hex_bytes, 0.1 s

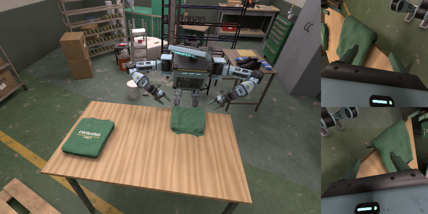R 58 977 1215, 72 69 -9, 62 -70 -34, 86. L 461 981 1159, -72 69 11, 70 71 14, 88. Base. Camera 1045, 1 65 76, 100 -1 0

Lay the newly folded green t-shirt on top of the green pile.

81F7AD85D8127FF76030081B84885F7EB7F28AB323800800800
